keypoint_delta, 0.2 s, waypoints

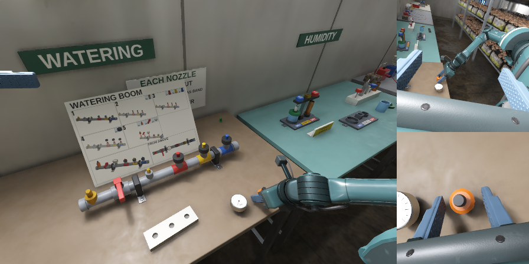R 207 526 358, -23 83 51, 91 1 41, 52. L -228 100 193, 98 7 20, 20 0 -98, 110. Base. Camera 549, 0 60 80, 100 0 0

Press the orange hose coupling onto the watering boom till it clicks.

R500500500536500516463500484 L500500500 B500500500
